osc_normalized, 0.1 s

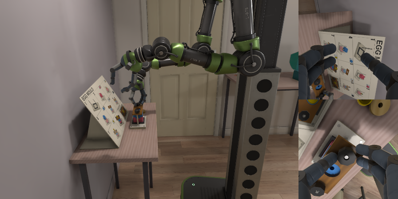R 509 -76 914, -1 -1 -100, -64 -77 1, 29, tips 0 -26 145, 12 20 145, -12 20 146. L 508 268 1128, 55 4 -83, 83 -3 55, 39, tips 0 29 146, 12 -27 147, -12 -27 147. Camera 242 1058 1362, 16 -92 -35, -99 -16 -4

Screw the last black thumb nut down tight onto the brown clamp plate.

[0.004, 0.000, 0.001, 0.007, -0.001, 0.334, 0.54, 0.000, 0.000, 0.000, 0.000, 0.000, 0.000, 0.000, 0.000, 0.000, 0.000, 0.000, 0.000, 0.000, 0.000, 0.000, 0.38, 0.000, 0.000, 0.000, 0.000, 0.000, 0.000, 0.000, 0.000, 0.000]
